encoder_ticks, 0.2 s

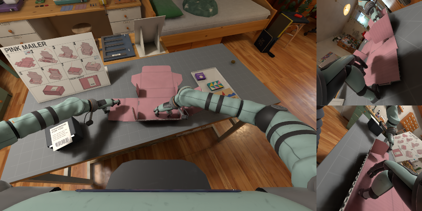R joints 49 35 -69 88 88 -50 -16, 412 -25 14, 0 0 -100, 14 99 0, 44, tips 13 11 104, 17 70 105, 4 67 105. L joints 31 62 -59 89 121 -19 -64, 460 248 14, 24 -18 -95, -52 81 -28, 33, tips 12 -8 92, 13 -70 91, 5 -37 62. Torso joints 348. Base. Head 0 55. Camera 80 3 626, 55 0 -84, 0 -100 0
2607,2446,1257,3054,3053,1478,1861,44,13,11,104,17,70,105,4,67,105,2395,2750,1376,3066,3429,1827,1322,33,12,-8,92,13,-70,91,5,-37,62,348,0,0,2048,2049,2673

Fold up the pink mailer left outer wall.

2601,2440,1253,3039,3052,1480,1849,46,12,10,104,18,69,105,3,69,105,2309,2713,1523,3046,3560,1722,1233,31,13,-10,90,13,-70,92,6,-37,63,347,0,0,2048,2049,2673
